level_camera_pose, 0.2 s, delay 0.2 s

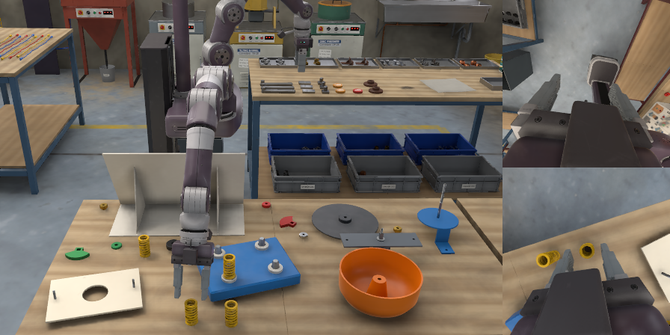R -132 830 978, -4 90 -43, -100 0 9, 54. L 212 581 2115, 0 100 0, 4 0 -100, 94. Base. Camera 914, 1 45 89, 100 -2 0
R467708495496590457400500509054 L553645779500600500504500400094 B500500500

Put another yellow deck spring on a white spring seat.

R467715494496590457400500510055
